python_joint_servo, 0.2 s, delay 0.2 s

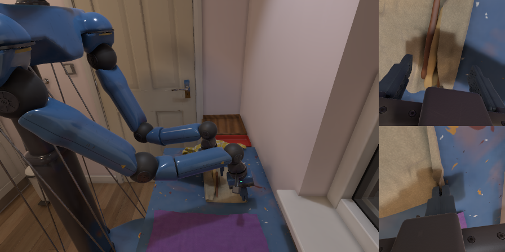R joints -20 34 58 -6 -78 -67, 657 -32 848, 26 -1 -97, 96 -5 26, 2. L joints -18 17 92 -1 -106 -73, 522 74 878, 5 0 -100, -100 1 -5, 88. Torso joints 708. Base. Camera 494 -612 1504, -7 87 -48, 100 6 -5
right.servo_j([-0.345, 0.591, 1.008, -0.104, -1.355, -1.166])
right.gripper.move(0.002)
left.servo_j([-0.320, 0.294, 1.600, -0.020, -1.846, -1.270])
left.gripper.move(0.088)
torso.move(0.708)
base.move(0.000, 0.000, 0.000)

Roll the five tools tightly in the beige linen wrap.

right.servo_j([-0.346, 0.590, 1.009, -0.105, -1.355, -1.166])
right.gripper.move(0.004)
left.servo_j([-0.320, 0.322, 1.480, -0.009, -1.788, -1.255])
left.gripper.move(0.084)
